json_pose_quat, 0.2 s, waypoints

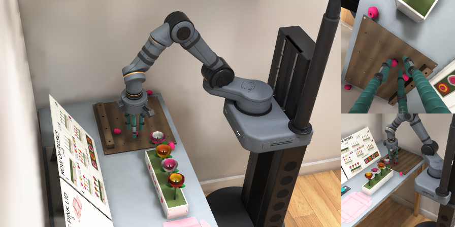R 519 -93 54, -3 -11 -99, 25 96 -11, 40. Base. Camera 821 1331 1332, -23 -74 -63, -96 27 5
{"arm": {"position": [0.519, -0.093, 0.054], "rotation": [0.008, -0.128, -0.990, 0.055], "gripper": 0.040}, "base": [0.000, 0.000, 0.000]}

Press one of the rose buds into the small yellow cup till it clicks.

{"arm": {"position": [0.517, -0.093, 0.040]}, "base": [0.000, -0.001, 0.000]}
